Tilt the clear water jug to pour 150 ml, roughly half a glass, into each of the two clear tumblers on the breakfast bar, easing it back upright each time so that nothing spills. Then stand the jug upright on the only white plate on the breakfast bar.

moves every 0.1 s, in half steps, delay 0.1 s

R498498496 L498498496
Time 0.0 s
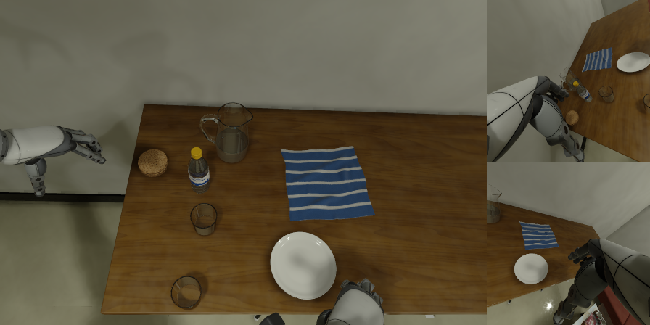C558 R546641264500600500570500571104t509490633i525612635m507613635r489613631e552611164 L424638327500600500430500429104t509510633i525388635m506387635r489387631e328624323

Lt500502500i500498499m500499500
Lt499509497i500488495m500493497r500497499
Lt498519490i500479487m500484490r500492495
Lt497524485i500475480m500476483r500482488
Lt498520486i500481482m500478482r500475481
Lt499512490m500488488r500482485
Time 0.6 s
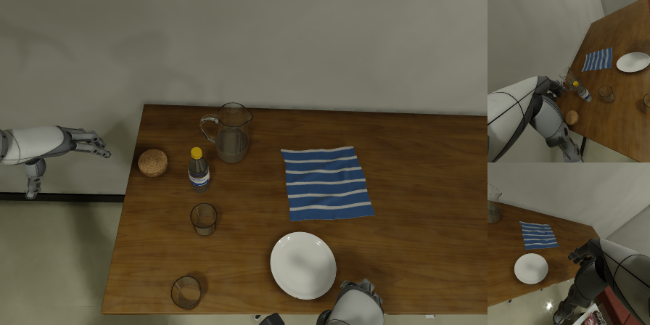C558 R546641264500600500570500571104t509490633i525612635m507613635r489613631e552611164 L424638327500600500430500429104t507528624i525369624m507372626r489379626e329624324

Lm500493492
Lm500497497r500495494
Li500501501m500499500r500498499
L501500494498500500500t500497502i500505505m500504505r500504504
L503500488494502499500t501493505i500508508m500508508r500509509
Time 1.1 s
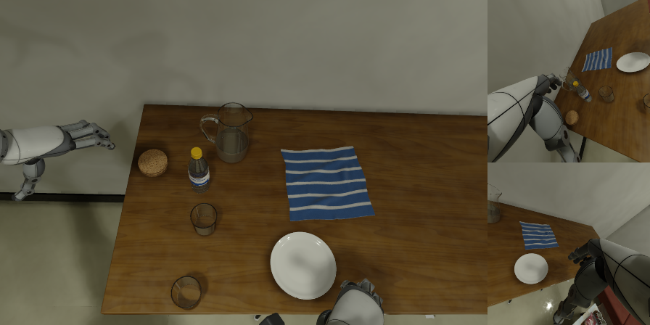C558 R546641264500600500570500571104t509490633i525612635m507613635r489613631e552611164 L424638327500600500430500429104t506539615i525358613m507358613r488358610e329624324

L509502477486506498500t501492508i500510509m500511509r500511510
L514506465476508497500t501489509i500511509m500511509r500511509
L517510452466510498500t501489507i500511509m500511509r500511508
L521510436453514503500t501489505i500511508m500511508r500505504
L521508422441516508500t501491504i500506504m500505504r500505503
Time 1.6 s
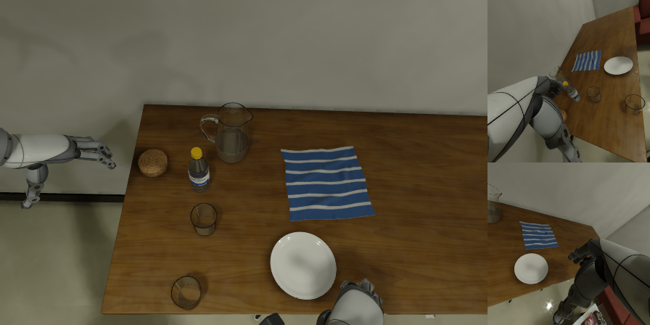C558 R546641264500600500570500571104t509490633i525612635m507613635r489613631e552611164 L427640319501599484426490434104t507527625i525372625m507372626r489373623e332627327

L520504412432518515500i500505503m500505503r500504503
L514498409425520522500
L508490408422520530500t499507497i500504502m500503501
L501480414421520538500t498494502i500509503m500505501
L497468421423522546500t500501499i500501500m500499500e588546526
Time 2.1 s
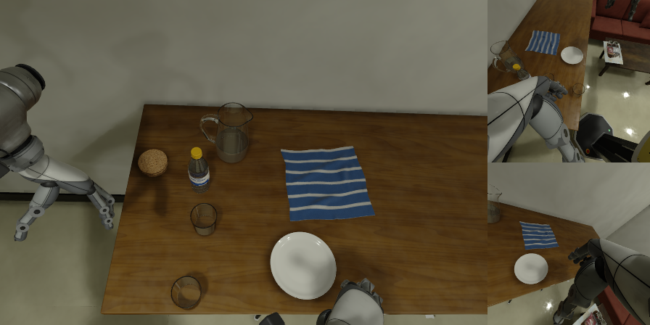C558 R546641264500600500570500571104t509490633i525612635m507613635r489613631e552611164 L430639296481572433423447465104t508519628i525380631m507380631r489380628e350639336

L497458435424524552500i500498499m500499500e586542520
L497452451427524556500t500502498
L500446466429524563500t500499501
L502438482435524565500e566540505
R498498498 L510434497438524570500e556532502
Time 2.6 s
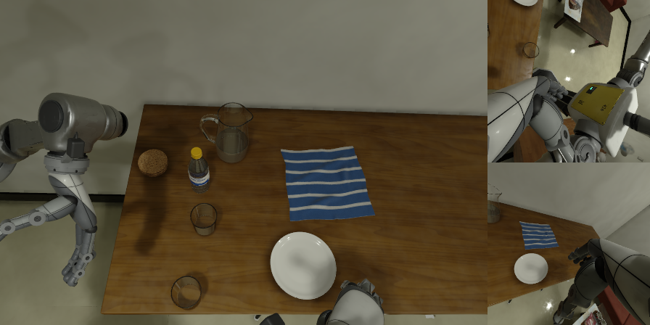C558 R546641264500600500570500571104t509490633i525612635m507613635r489613631e552611164 L428626281448502415457413525104t508519628i525381631m507380632r489380628e370649340

R498498498 L517432510442526570500t500499500e550530499
L523432525446528571500e549530497
L530436536450530569500e534522498
L539440549452532567500
L546444557455536565500
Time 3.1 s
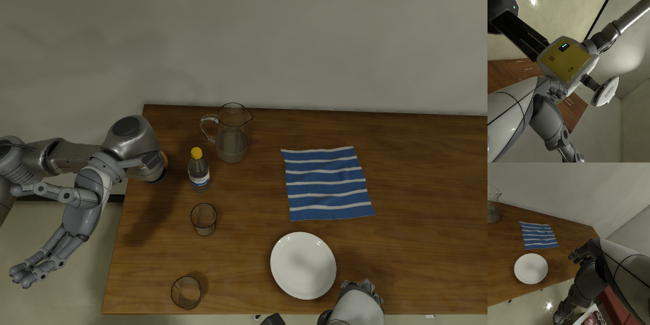C558 R546641264500600500570500571104t509490633i525612635m507613635r489613631e552611164 L434604288455428447525433570104t508517629i525381631m507380632r489380628e382656340

L551450566457538562500e539538492
L554458574457542558500e544562487
L557466583456544552500e546560485
L561474589455546545500e546564481
L564482596453548539500e546552481
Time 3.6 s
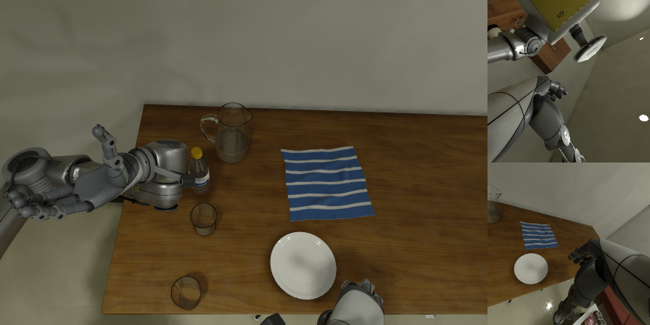C558 R546641264500600500570500571104t509490633i525612635m507613635r489613631e552611164 L448593306485402485569479569104t508517629i525381631m507380632r489380628e390665338

L566492600452548533500e542538482
L567500602451546525500e542524484
L567510604448544518500e544522483
L567520606444542514500e546524481
L565528606441540510500e549524479
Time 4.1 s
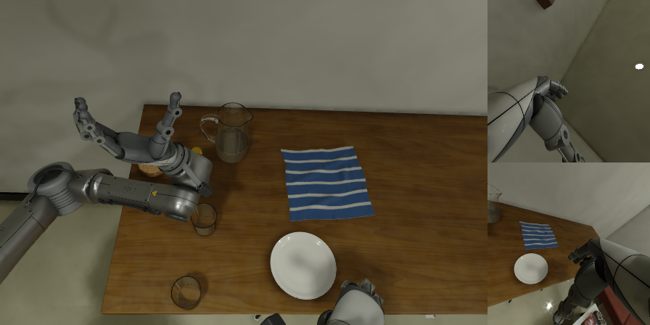C558 R546641264500600500570500571104t509490633i525612635m507613635r489613631e552611164 L469592337515406529592524530104t508517629i525381631m507380632r489380628e403674333

L565538604439536505500e553526476
L564544600437530501500e555520474
L562552597436524499500e558518470
L560560591434520499500e558516468
L559570587430518496500e560514466
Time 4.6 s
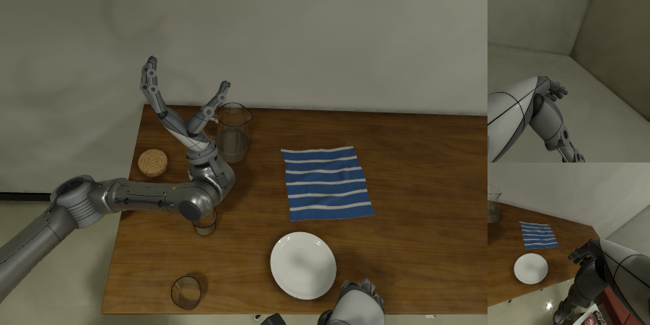C558 R546641264500600500570500571104t509490633i525612635m507613635r489613631e552611164 L485602362528428563595530492104t508517629i525381631m507380632r489380628e413678328

L556576581428514496500e562506467
L552582572428508498500e564498465
L549584564428504500500e566490463
L543582551432502501500e564480467
L534576538436498501500
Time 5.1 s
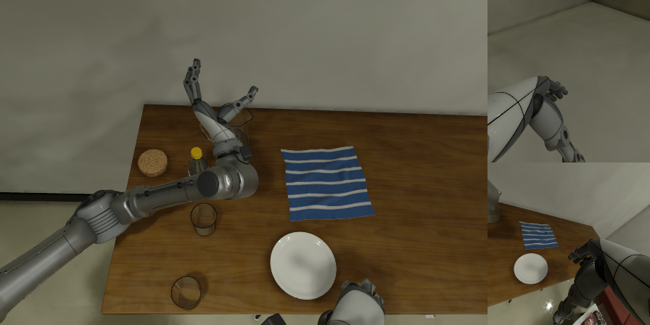C558 R546641264500600500570500571104t509490633i525612635m507613635r489613631e552611164 L500624383535474590594514468104t508517629i525381631m507380632r489380628e429679320

L525562525445496502500
L518550516455496503500
L509536511468496502500
L503522506480498502500
L500512502488500501500
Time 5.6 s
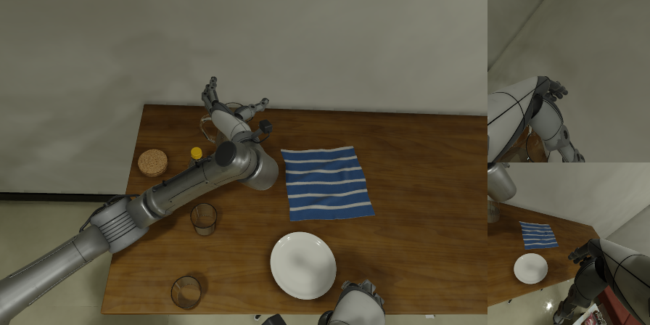C558 R546641264500600500570500571104t509490633i525612635m507613635r489613631e552611164 L507641390532514594595501468104t508517629i525381631m507380632r489380628e440674314

hold
hold
hold
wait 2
L492496499
L490494501
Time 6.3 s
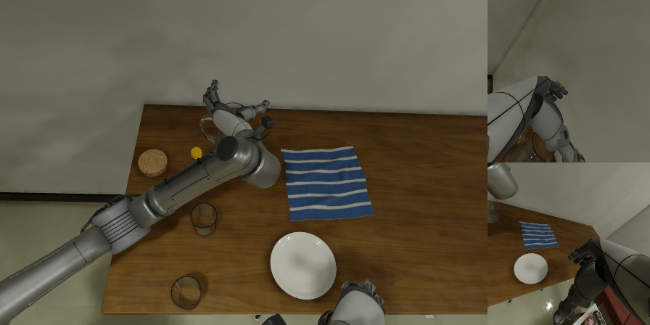C558 R546641264500600500570500571104t509490633i525612635m507613635r489613631e552611164 L508643391532519593595500468104t508517629i525381631m507380632r489380628e441673313

L492496501
hold
hold
hold
R496502500 L496502498
R496512500e501518506 L496512498e504506500
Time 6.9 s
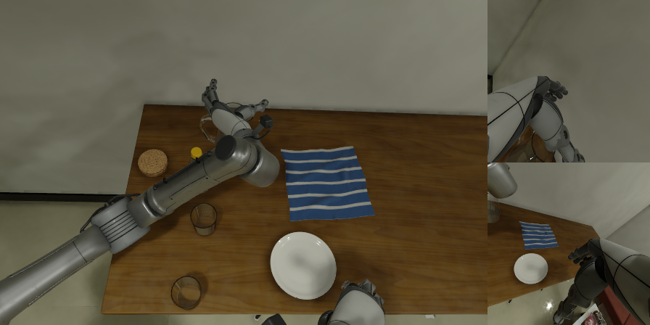C558 R546641264500600500570500571104t509490633i525612635m507613635r489613631e552611164 L507643391532519593595500468104t508517629i525381631m507380632r489380628e440673313

R496528500e501534506 L496528500e504522500
R498542500e502546504 L496542502e504536498
R498552500e502550504 L498552500e504544496
R496552500e502550504 L496552498e502546496
R496546498e502548504 L496546498e504542496
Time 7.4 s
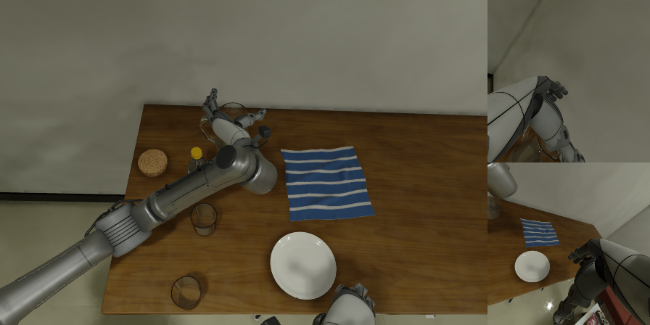C558 R546651264500600500570500571104t509490633i525612635m507613635r489613631e552619164 L507653391532519593595500468104t508517629i525381631m507380632r489380628e440680314

R496534500e501544506 L494536499e504534498
R496536500e501542506 L494536499e504534498
R496536500e499542506 L496534500e506534499
R496540500e500544504 L498540500e506538497
R496540500e501548506 L496542498e506540497
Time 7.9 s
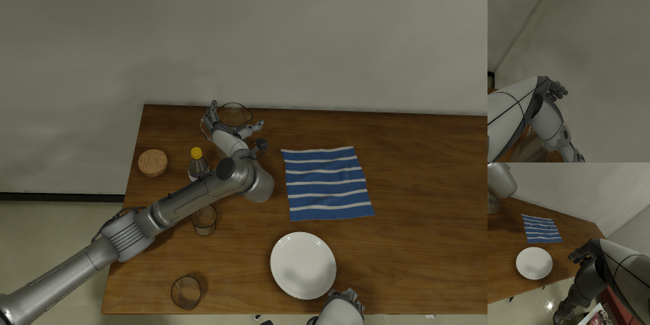C558 R546661264500600500570500571104t509490633i525612635m507613635r489613631e552629164 L507663391532519593595500468104t508517629i525381631m507380632r489380628e440691314

R496540500e501546506 L496542498e504538498
R496538500e502544504 L496536500e504536498
R496536498e500544504 L496536500e506534499
R496528498e499542506 L496528500e506532499
R498516500e499528506 L496516500
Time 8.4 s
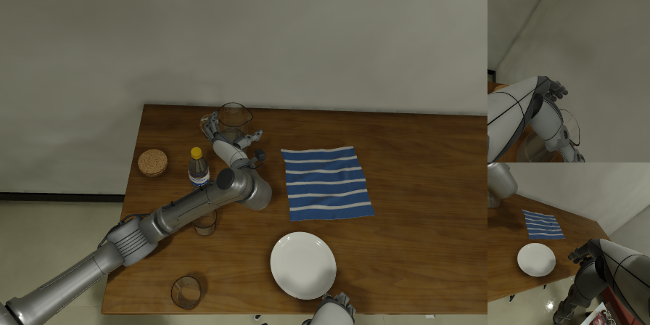C558 R546672264500600500570500571104t509490633i525612635m507613635r489613631e552640164 L507674391532519593595500468104t508517629i525381631m507380632r489380628e440702314

hold
hold
hold
hold
L496502500
